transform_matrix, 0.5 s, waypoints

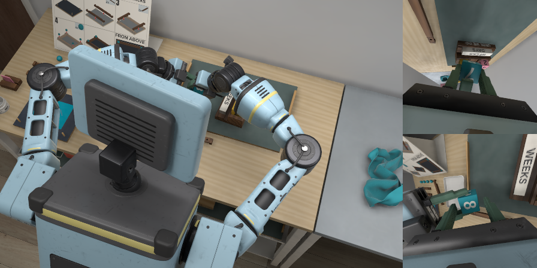R 596 -19 174, 20 55 -81, 19 -84 -51, 62. L 601 0 166, 24 -65 -72, 96 5 28, 39. Base. Camera -127 -293 1295, 44 17 -88, 32 -95 -2
right matrix: 0.960 0.195 0.199 0.596 0.056 -0.835 0.547 -0.019 0.273 -0.514 -0.813 0.174; gripper: 0.062
left matrix: 0.143 0.959 0.243 0.601 0.755 0.053 -0.654 0.000 -0.640 0.277 -0.716 0.166; gripper: 0.039
base: 0.000 0.000 0.000

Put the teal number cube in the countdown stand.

right matrix: 0.960 0.194 0.201 0.600 0.054 -0.836 0.547 -0.009 0.274 -0.514 -0.813 0.159; gripper: 0.052
left matrix: 0.142 0.959 0.245 0.601 0.753 0.056 -0.655 0.000 -0.642 0.278 -0.715 0.166; gripper: 0.000
